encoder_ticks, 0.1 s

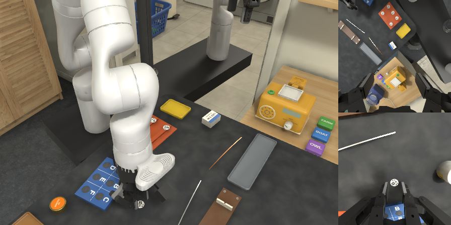R joints -13 27 7 111 -4 42 26, 440 -452 857, 0 0 -100, 6 -100 0, 26. L joints 50 20 3 64 -5 91 76, 368 -44 1150, 2 -11 -99, -83 55 -8, 85. Camera 756 -661 1444, -54 52 -66, 70 72 0
1900,2354,2124,3316,1998,2526,2343,26,2622,2272,2088,2775,1996,3083,2912,85

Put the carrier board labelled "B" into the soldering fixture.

1899,2366,2122,3324,1996,2506,2344,26,2622,2272,2088,2775,1996,3083,2912,85
